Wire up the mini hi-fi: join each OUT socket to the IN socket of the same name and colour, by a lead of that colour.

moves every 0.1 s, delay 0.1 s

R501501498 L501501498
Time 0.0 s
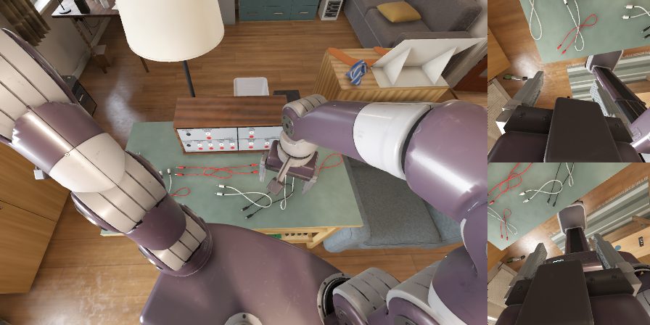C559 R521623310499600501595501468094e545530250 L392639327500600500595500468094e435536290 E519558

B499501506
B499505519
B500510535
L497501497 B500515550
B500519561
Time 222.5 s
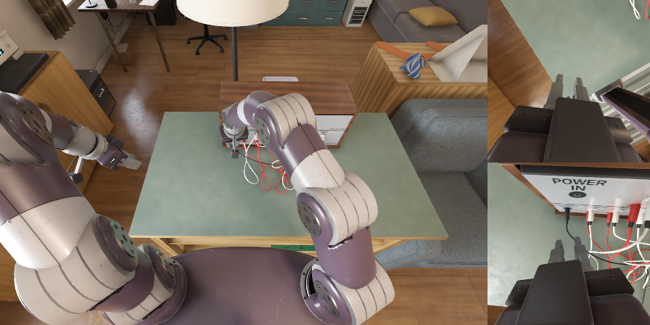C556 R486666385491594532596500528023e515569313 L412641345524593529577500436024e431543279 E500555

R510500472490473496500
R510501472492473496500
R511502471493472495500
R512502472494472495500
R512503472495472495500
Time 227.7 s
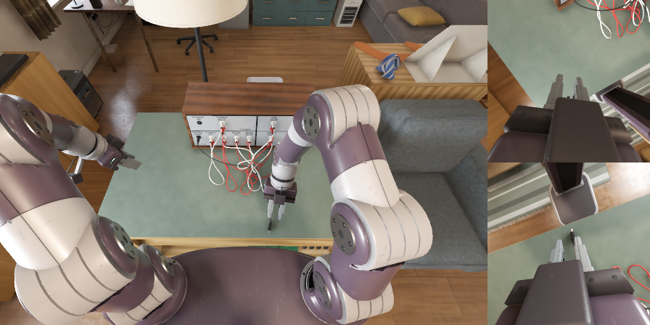C556 R523673315493591459401500517023e534558305 L412641345524593529577500436024e432543279 E500555

hold
R502509497500502500500 L504500498
R499519495500503500500
R496531495500504500500
R496539495500504500500
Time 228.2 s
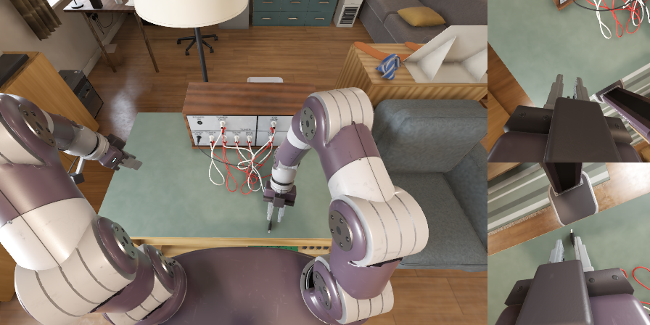C556 R522681314491591459402500521023e532564309 L412641345524593529577500436024e431543279 E500555

R498535496500503500500
R499525497
R500516498
R500510498
R500507498
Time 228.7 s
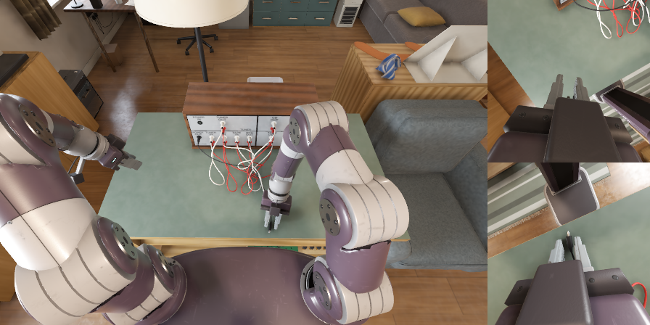C556 R521694313491591459403500523023e531574315 L412641345524593529577500436024e431543279 E500555

R500506498
R501504498
hold
hold
R500503499500501500476
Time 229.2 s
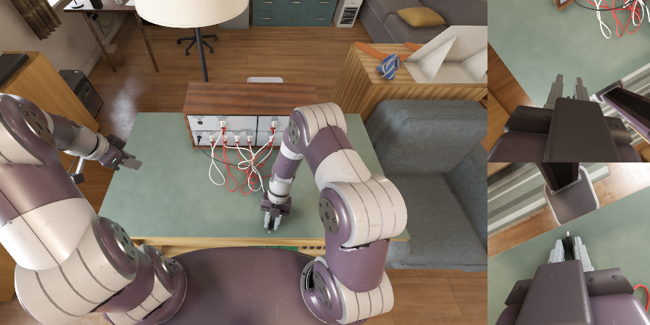C556 R521695313490591459403500523023e531575315 L412641345524593529577500436024e431543280 E500555

hold
R502503497500500500500
L501500498
hold
hold
R502494498
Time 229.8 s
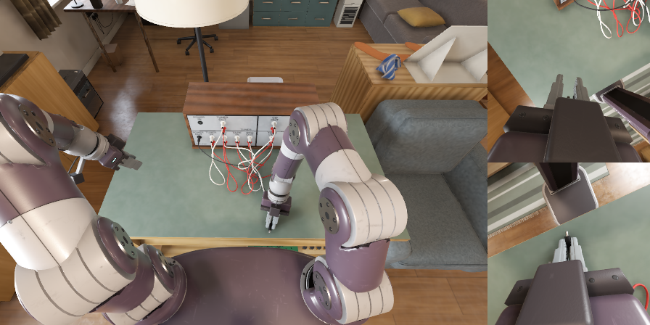C556 R521695313489591459403500524011e531575315 L412641345524593529577500436024e431543279 E500555

R502486499501502499500
R496477503503507498500
R489473507504513498500
R482474512505518497500
R478476516506522495500
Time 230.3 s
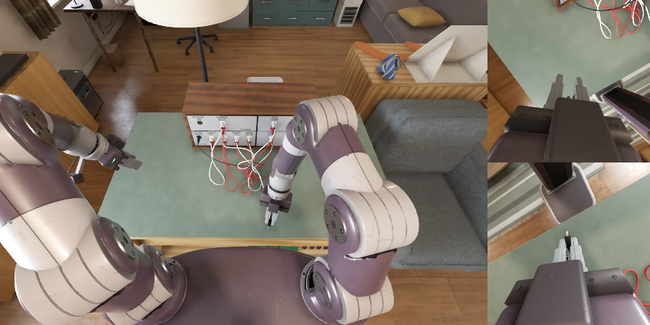C556 R518684316487593466407501537011e531564308 L412641345524593529577500436024e431543279 E500555

R477480518506524494500
R477483518506525494500
R477485518505525494500
R477486519504525494500
R477488520503526494500
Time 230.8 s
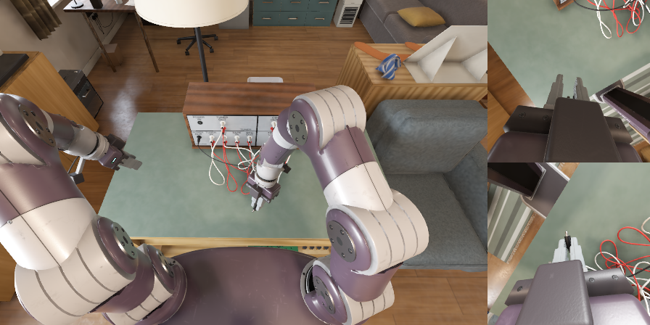C556 R505674327487597482434505575011e525556301 L412641345524593529577500436024e431543279 E500555

R478489520502526494500
R478489519501526494500
R478490519501526494500
R478490520500526495500
R479490521499526496500
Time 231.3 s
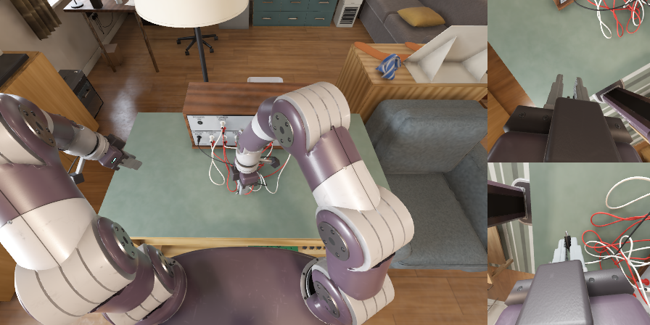C556 R494668337491599489472508596011e519555301 L412641345524593529577500436024e431543279 E500555

R479490521499526498500
R479489521499527499500
R479489520499527500500
R480490520498527501500
R480490520499527503500
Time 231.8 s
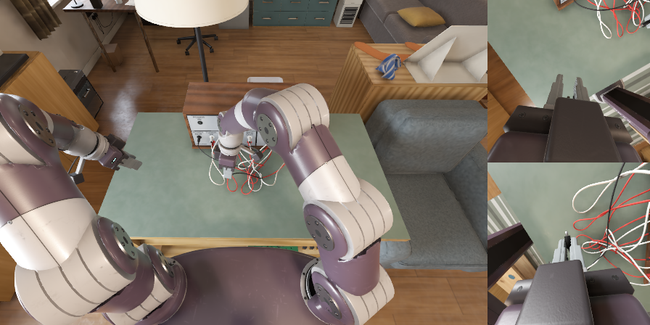C556 R481661350490599491527512596011e514560305 L412641345524593529577500436024e431543279 E500555

R481490520500527504500
R481490520501527504500
R481489521502527505500
R481490520503527506500
R482490520505527507500
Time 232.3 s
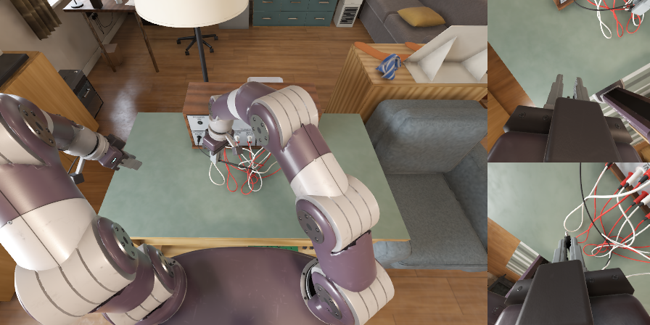C556 R470655362480598499569515571011e512562308 L412641345524593529577500436024e431543279 E500555

R483491520506527507500
R483492521507528506500
R483494522509527505500
R484495523510526505500
R485499527510526504500
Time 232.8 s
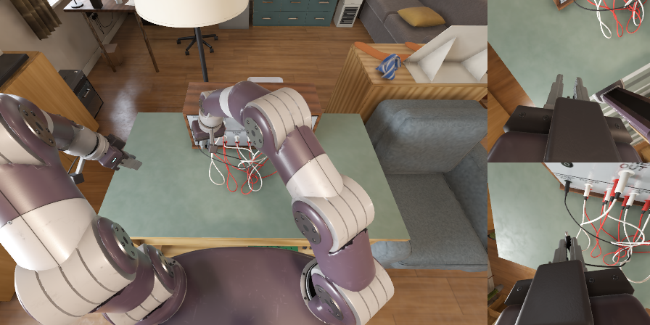C556 R461651374474595520592518534011e510562307 L412641345524593529577500436024e431543279 E500555

R486505530510524503500
R490510530508518502500
R495512527505511501500
R500510521503506501500
R502506514
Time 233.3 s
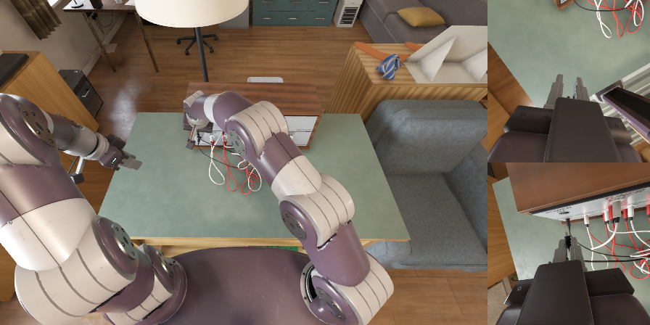C556 R454655391481589541598521500011e503575312 L412641345524593529577500436024e431543279 E500555

R503504506
R503502501
R502500499
hold
hold
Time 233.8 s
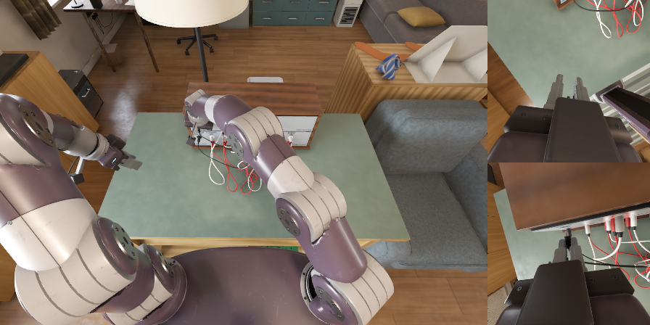C556 R454656395481589542598521500011e502578314 L412641345524593529577500436024e431543279 E500555

hold
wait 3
R502500499
R502501501501500499500
R502501501
R503500501
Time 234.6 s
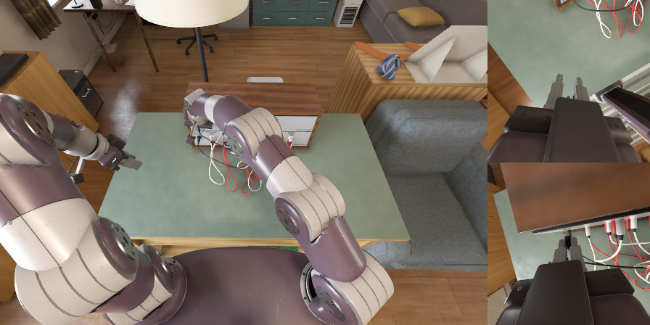C556 R453656397482589542598520500011e502579314 L412641345524593529577500436024e431543279 E500555

R503499501
R503500500
R503501501
R503501501
hold
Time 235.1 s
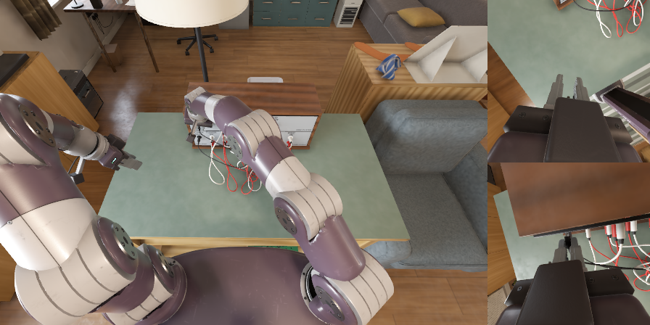C556 R454656398482589542598520500011e502581316 L412641345524593529577500436024e431543280 E500555

hold
hold
hold
R503500501
R503499502
R503499502
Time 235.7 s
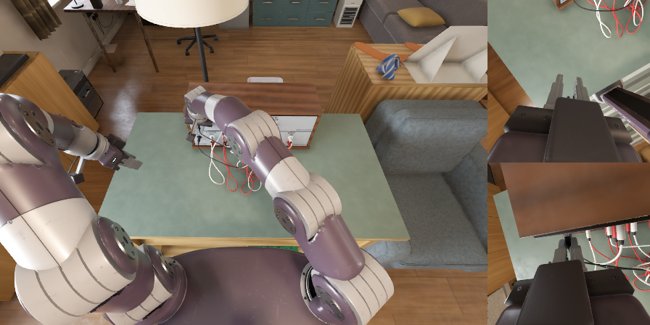C556 R453656399482589541598520500011e502582317 L412641345524593529577500436024e431543280 E500555

R503498503
R504499503
R504500504
R503499503
R503498500
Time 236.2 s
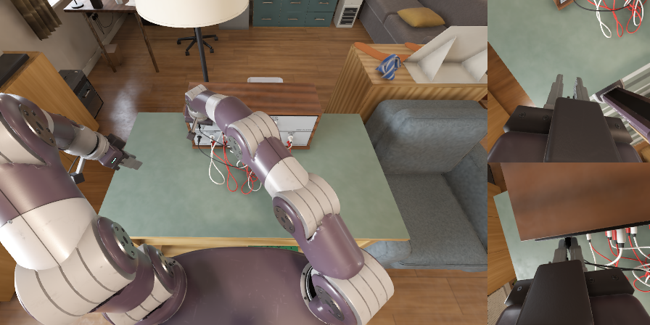C556 R454656400482589541598520500011e502583317 L412641345524593529577500436024e431543280 E500555

R503499500
hold
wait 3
R503500499
R503501497
R503501496
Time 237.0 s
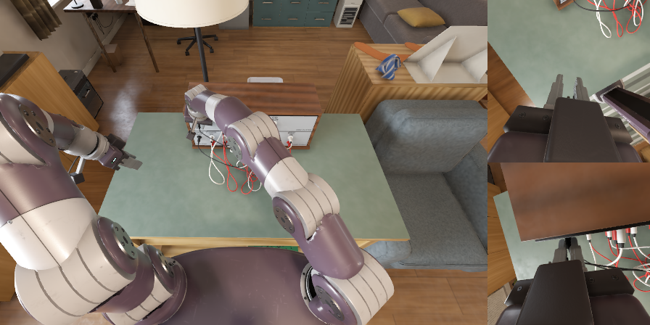C556 R453655400482589541598520500011e502583317 L412641345524593529577500436024e431543280 E500555

R503501495
hold
hold
R503501495500500500513
hold
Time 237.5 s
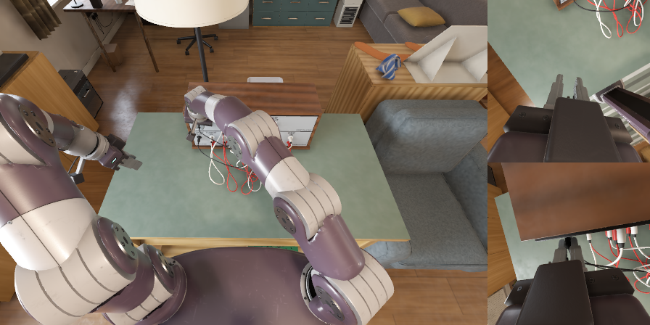C556 R453656399481589542598520500013e502582316 L412641345524593529577500436024e431543279 E500555

hold
hold
R503499495
R505494492
R508487488
R515480482500499500500
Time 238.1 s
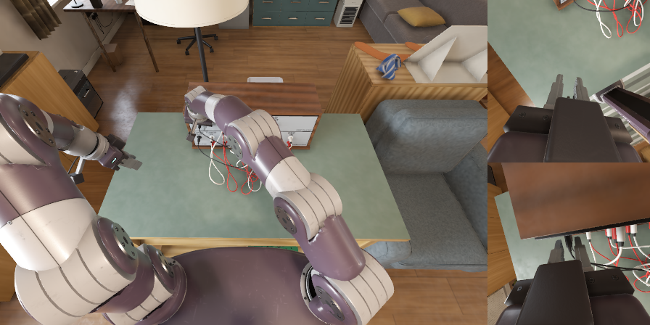C556 R454654398481589542598520500024e503578314 L412641345524593529577500436024e431543279 E500555

R524478476500497499500
R537481472500495498500
R548485470500493498500
R555490471499492497500
R557493474499491496500
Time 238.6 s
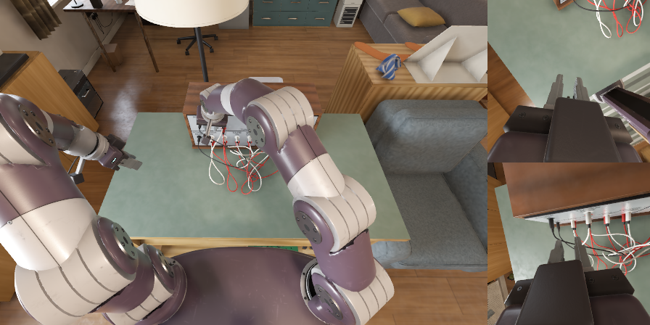C556 R472644385479589541598519509024e516556304 L412641345524593529577500436024e431543279 E500555

R558496476499491496500
R558497476499491497500
R559498476499491497500
R558498477499491497500
R558499478499491497500
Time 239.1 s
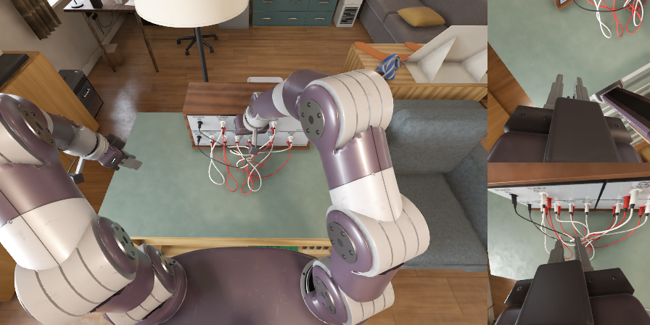C556 R502642373477590537596513526024e533545294 L412641345524593529577500436024e431543279 E500555

R559499477499491496500
R559499477500491496500
R559500477500491497500
R559500478500491497500
R559500478500491497500
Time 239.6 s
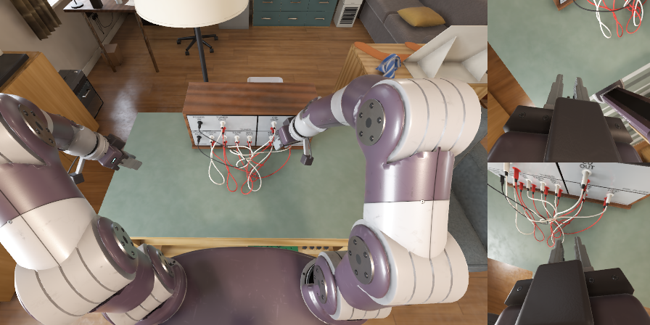C556 R533642362476591534591508542024e546542285 L412641345524593529577500436024e431543279 E500555

R559500478500490496500
R560501478500490496500
R559501478500491497500
R558501478500492497500
R550501481501493497500
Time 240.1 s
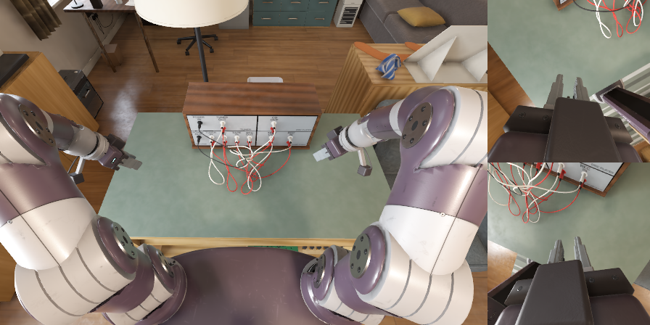C556 R564641351475592530582503557024e558543281 L412641345524593529577500436024e431543279 E500555

R540501484501494497500
R528501488500495497500
R519501492
R512500495500499499500
R506500496
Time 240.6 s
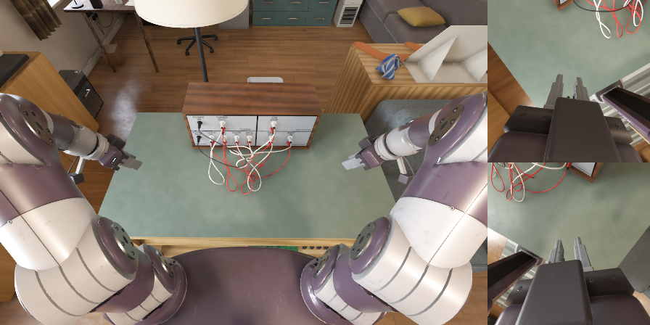C556 R580641346476592529577500564024e563544280 L412641345524593529577500436024e431543279 E500555

hold
hold
hold
hold
hold
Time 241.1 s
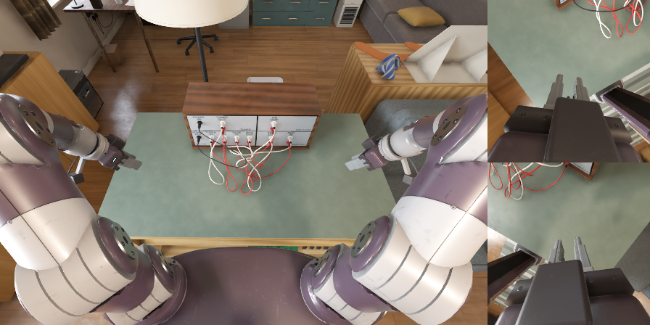C556 R581641345476593529577500564024e563544280 L412641345524593529577500436024e431543279 E500555

hold
hold
hold
hold
hold
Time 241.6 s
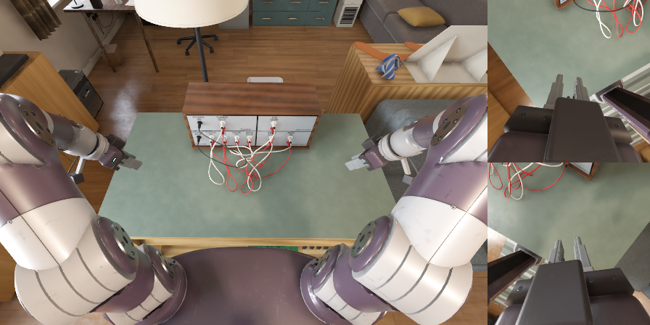C556 R581641345476593529577500564024e563544280 L412641345524593529577500436024e431543279 E500555

done
